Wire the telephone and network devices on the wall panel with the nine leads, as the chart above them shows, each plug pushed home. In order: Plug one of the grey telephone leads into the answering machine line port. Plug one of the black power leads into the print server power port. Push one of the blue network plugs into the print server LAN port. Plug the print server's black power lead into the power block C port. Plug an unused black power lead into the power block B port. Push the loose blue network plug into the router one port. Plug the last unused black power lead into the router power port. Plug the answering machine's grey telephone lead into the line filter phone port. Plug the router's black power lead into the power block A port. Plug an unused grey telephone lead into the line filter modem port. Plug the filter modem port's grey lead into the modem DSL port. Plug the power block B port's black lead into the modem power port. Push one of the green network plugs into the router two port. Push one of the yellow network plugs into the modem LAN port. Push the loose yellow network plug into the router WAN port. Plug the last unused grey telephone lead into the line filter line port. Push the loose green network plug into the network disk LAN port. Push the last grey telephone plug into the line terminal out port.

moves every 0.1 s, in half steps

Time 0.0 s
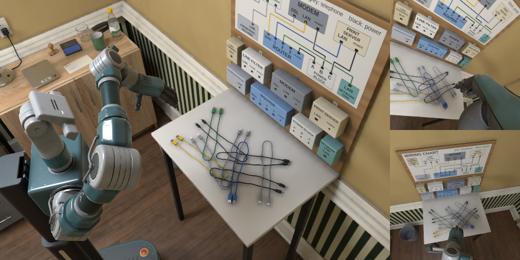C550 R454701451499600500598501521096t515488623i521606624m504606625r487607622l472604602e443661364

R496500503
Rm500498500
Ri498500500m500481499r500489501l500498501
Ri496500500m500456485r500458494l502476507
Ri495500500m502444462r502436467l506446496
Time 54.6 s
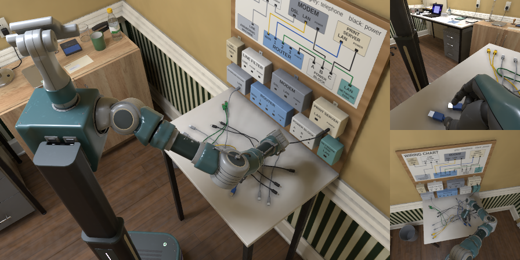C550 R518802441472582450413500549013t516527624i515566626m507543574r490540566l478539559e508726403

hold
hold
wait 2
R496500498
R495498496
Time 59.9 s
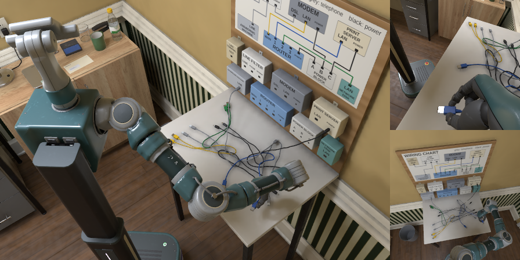C550 R533793409478590462444520580002t515535624i520559626m507545563r490543556l478542551e490725375

R531478472501532478500e475514484
R532476475501532478500t507520492i499478490e476520491
R533476478501534478500t507514495i497484493e477522493
R531476481502534481500t508512496i498486494e479514492
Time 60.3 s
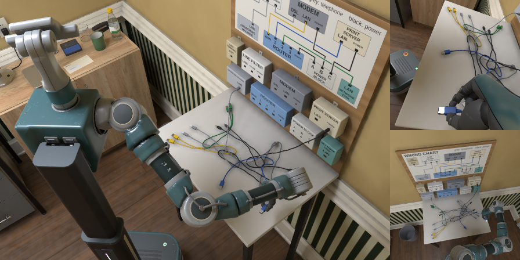C550 R541789403484593468467526591001t514535624i518559626m507545563r490543556l478542551e483729372

R530476483502534481500t506511497i501489496e482518496
R529476485502534481500t503510497i501491497e480526504
R528476487504534482500t500511497i501490497e483522503
R529474489504534482500t500510497i501491497
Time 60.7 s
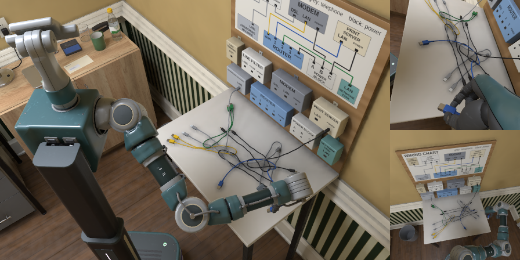C550 R548784400489596473495526596003t520534624i516559625m507545563r490543556l478542551e478733371

R531474490504534482500
R530474492506534483500i502490497e488526512
R528476493508536484500e489534519
R527474495508536484500e490526513
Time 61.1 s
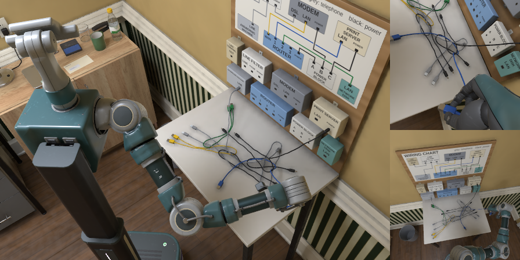C550 R556779397496598480525520595003t519535624i516560626m507545563r490543556l478542551e475738372

R529472496508536484500
R528474498507536486500
R524474500507532486500
R514484502504520491500
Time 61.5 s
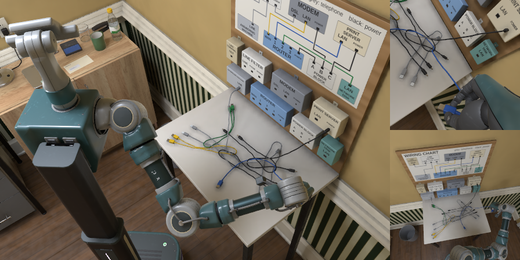C550 R562773397502599486550511586003t519535624i516560626m507545563r490543556l478542551e473741373

R504494502502508496500
R499498502
hold
hold
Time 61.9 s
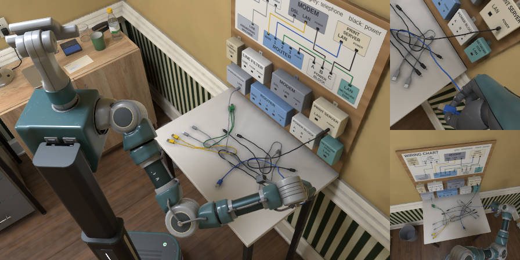C550 R563773397503599487553510584003t519535624i516560626m507545563r490543556l478542551e472741373

hold
R497500505
hold
hold
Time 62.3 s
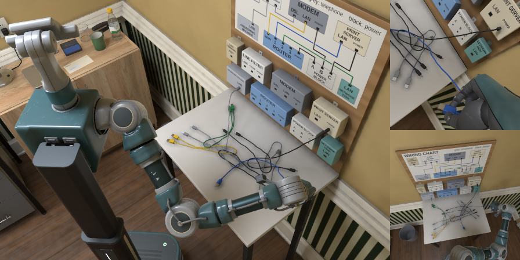C550 R563773397503599487553510584003t519535624i516560626m507545563r490543556l478542551e472741373

hold
R508486506504514495500
R518476509509530491500
R524472511510536487500
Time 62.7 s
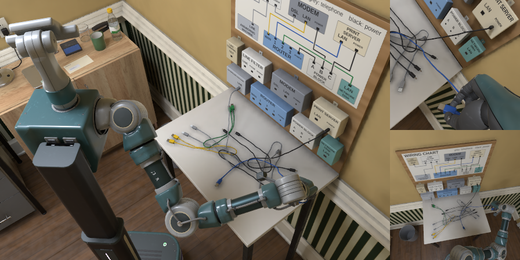C550 R564771398504599489559507581003t519535624i516560626m507545563r490543556l478542551e472743374

R522472515510536487500
R520472518512536488500
R518472522512536488500
R515474525511536490500
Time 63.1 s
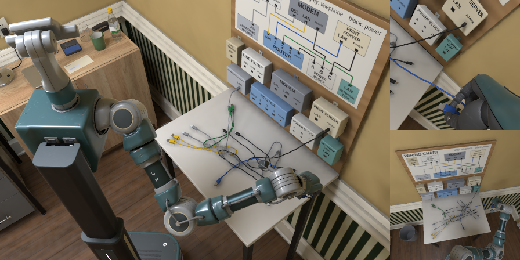C550 R570765401511599496580493560003t519535624i516560626m507545563r490543556l478542551e471747377

R511474527513536491500
R510476531513536491500
R509478533513536491500
R507478537515536492500t500509497i501489496
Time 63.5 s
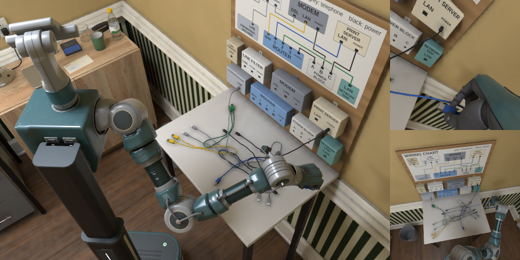C550 R573760407517598502592483536003t519535624i516560626m507545563r490543556l478542551e470752382

R504478537517536492500
R502480538516534494500e507528550
R499482539516534494500
R498484541516534494500
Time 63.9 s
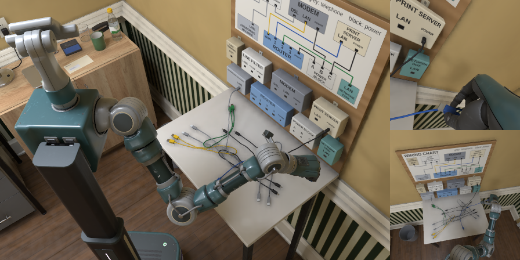C550 R574756415523597508597476510003t519534624i516559625m507545563r490543556l478542551e471758392

R498484541516536494500
R496484542517534497500
R496484542519534498500t499511497
R495484544519534498500t499510497
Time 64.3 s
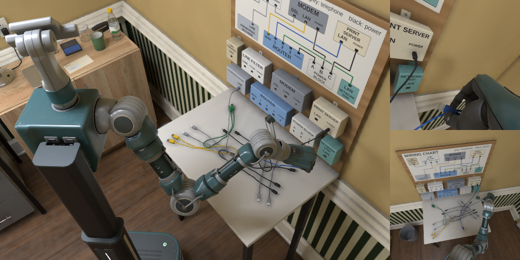C550 R574753424529595514595474482003t519534624i516559625m507545563r490543556l478542551e472762403

R494484546519534498500
R494484546519534498500
R495484548521532499500
R496486551521532499500
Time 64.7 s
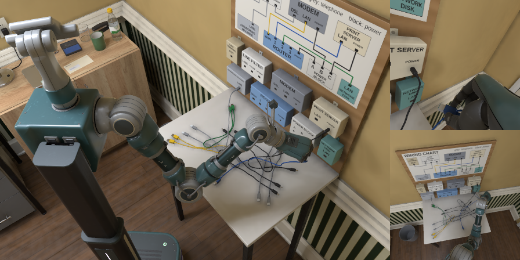C550 R574750433535592520587477456003t518534624i516559625m507545563r490543556l478542551e474765416

R496486551522532501500e520500560
R495484553522532501500e522496561
R496484556522532501500t500511497i502489497e520492565
R500484562523532502500t500510497i502490497e520488571
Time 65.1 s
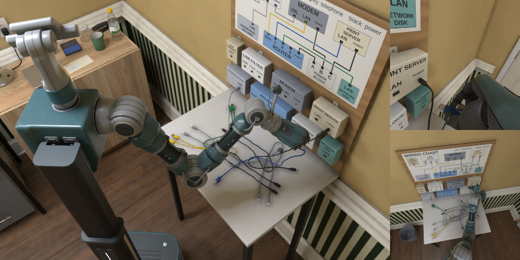C550 R574746445540588525574486434003t518534624i516559625m507545563r490543556l478542551e477765430

R503488563523530502500e520484569
R513498557522526501500e518484561
R525510545517522501500t500511497i501488496e516484550
R531514532511514501500t500510497i501489496e518482533
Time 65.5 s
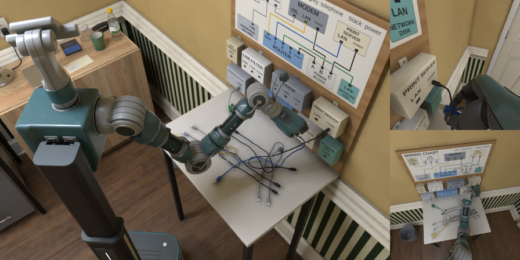C550 R576746456544585530561497421003t518534624i516559626m507545563r490543556l478542551e481762442

R531512523506506501500
R525506516
R517502510i502490497
R508498506
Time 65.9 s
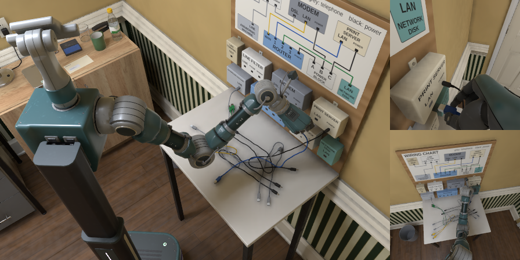C550 R583748461545584531557500418003t518534624i516559625m507545563r490543556l478542551e484759446

hold
hold
hold
hold
hold
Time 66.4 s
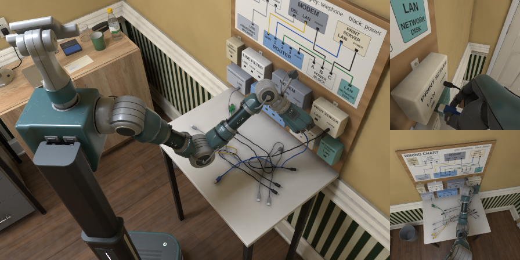C550 R583748462545584531557500418003t518534624i516560626m507545563r490543556l478542551e484759446

R498500495
R496500494
hold
hold
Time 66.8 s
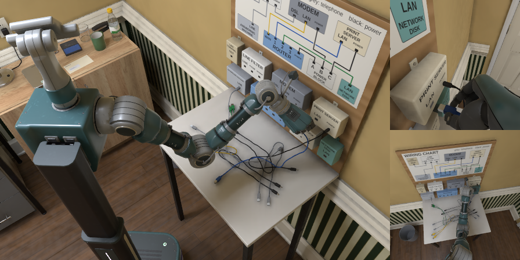C550 R583748461545584531557500418003t518534624i516560626m507545563r490543556l478542551e484759446

hold
hold
hold
hold
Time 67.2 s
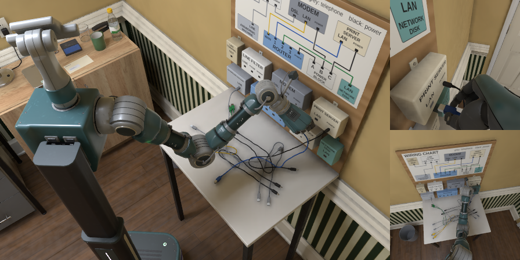C550 R583748461545584531557500418003t518534624i516560626m507545563r490543556l478542551e484759446

R502496501494496489500
R506496505490492480500
R509498509492494485500
R510498507496498494500
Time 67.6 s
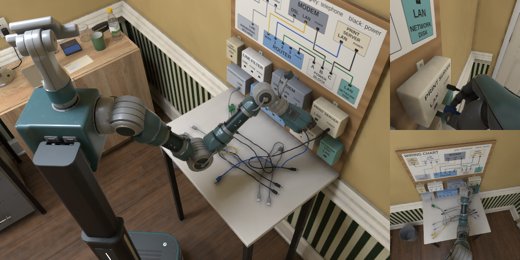C550 R585748463551581529560491420003t518534624i516560626m507545563r490543556l478542551e482761443

R508498506
R505498504
R503498504
R503498504
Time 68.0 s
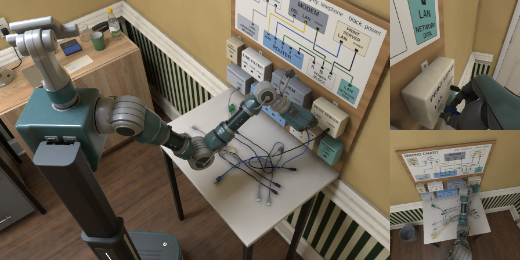C550 R587748464551581528560490420003t518534624i516559626m507545563r490543556l478542551e483760444

R502498501
Rt501512497i502487496
Rt502514496i502485495
Rt502516495i502483494
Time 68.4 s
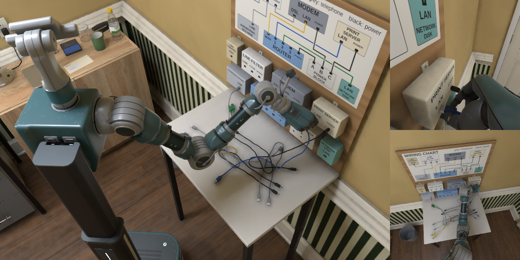C550 R587748464552581529560490420002t517534625i516559626m507545563r490543556l478542551e483760444

R498500499501500498500t503519493i503480492
R496502498506500492500t503521492i504479491
R495504496511498485500
R495504496514498480500
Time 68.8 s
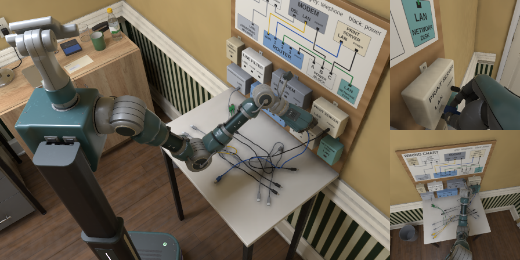C550 R587748464557576533560490420002t518535624i517559626m507545563r490543556l478542551e481761444

R495502496513498482500
R496500498510498489500
R498498499504500495500t501515495i501485494
R498498499t501512496i501487495
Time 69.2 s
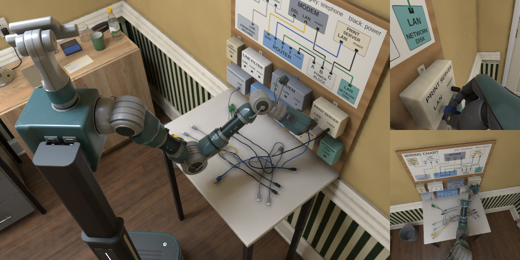C550 R587748464561570537560490420002t517535624i516559625m507545563r490543556l478542551e477764442

Rt502515495i502485495
Rt503520492i504480492
R499498502t504530487i506471486r499500501
R500496504t504533484i506467482e509496495
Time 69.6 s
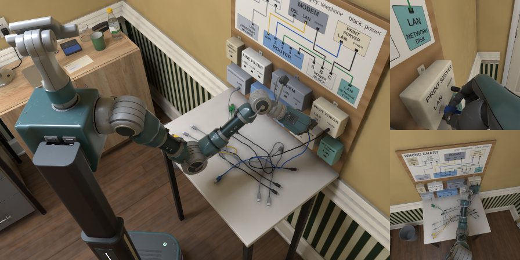C550 R587748464561570537559490420001t517535624i517559626m507545563r490543556l478542551e477764443

R503496508t504533484i505466481
R506498510i507466482r500500499
Ri507467482
hold
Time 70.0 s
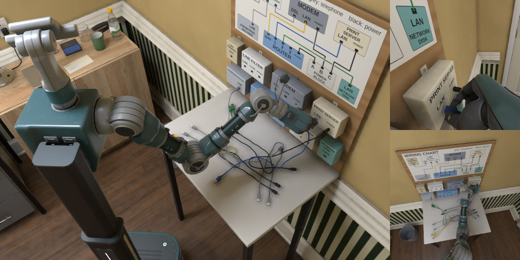C550 R588748465561570537559490420001t517536624i516559625m507545563r490543556l478542551e478764442

hold
R503500508
R506500511
R506500511
hold
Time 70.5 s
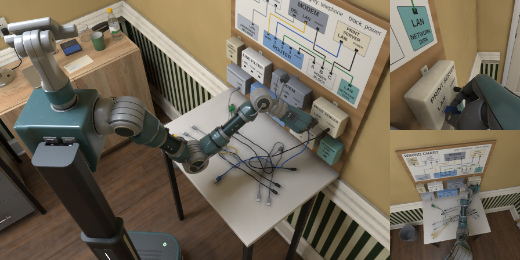C550 R588748465561570537559490420001t517536624i516559625m507545563r490543556l478542551e478763443

R504502511
hold
hold
R505502513
R508504517
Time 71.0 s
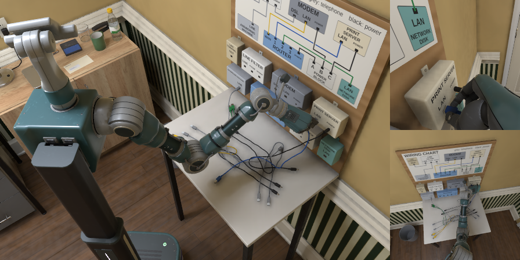C550 R588748465561570537559490420001t517536624i516559625m507545563r490543556l478542551e478763443

hold
hold
hold
R508506517
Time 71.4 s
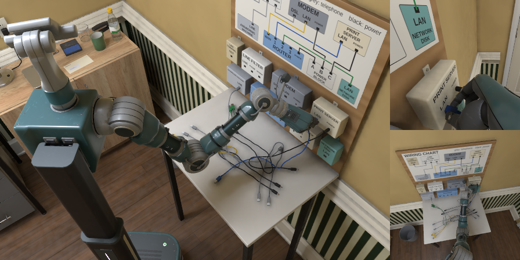C550 R589748466562570537559490420001t517536624i516559625m507545563r490543556l478542551e479763444

R504504515
hold
R504504515t506531485
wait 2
R498502504
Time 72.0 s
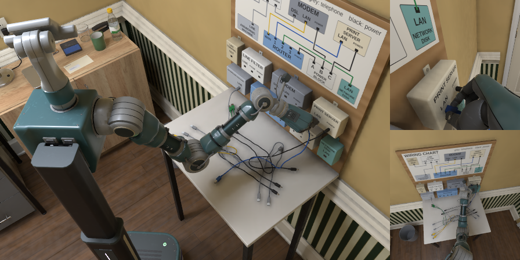C550 R589748466562570537559490420001t517537624i516560626m507545563r490543556l478542551e479763444

R494498495
R492498494
R491498496
hold
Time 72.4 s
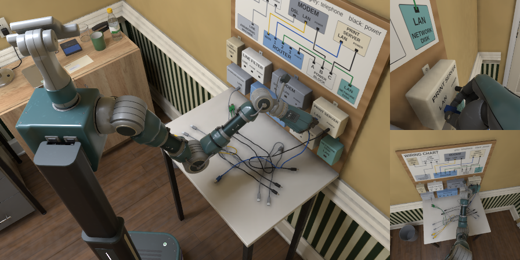C550 R589748466561570537559490420001t519536624i516559625m507545563r490543556l478542551e478764443

hold
hold
Rt501517494i503482493
Rt499500500i500499500
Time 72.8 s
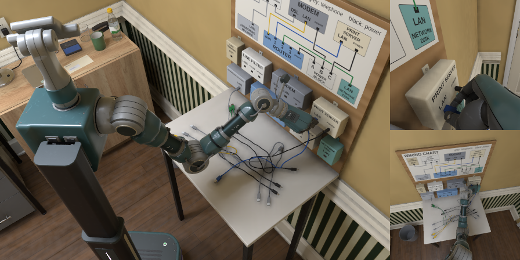C550 R588748466561570537560490420001t519536624i516560626m507545563r490543556l478542551e478764443

Rt500499500i500501500
Rt500499500i500502500
Rt500499499i500501499
Rt500498499i500502499
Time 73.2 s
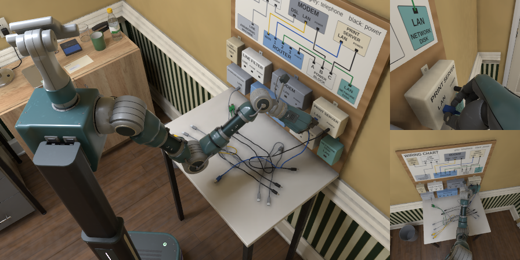C550 R588748465561570537559490420005t519533624i515562625m507545563r490543556l478542551e477764443

Rt498493500i499505500m500499504r500498504l500499503
Rt497494500r500499503
Rt497496501i500502500m499499508r500498507l501498506
Rr500500504
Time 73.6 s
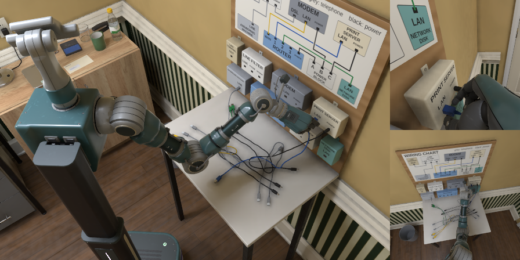C550 R588748465561570537559490420012t517528624i515567626m507543567r490542560l478540554e477764443

R490492493t498500501r500500504l500500503
R476484484t499500500m500501503r500500502l500500502
R458474476500502500500m500500502r500500502l500500502
R444466469500506500500m500500502
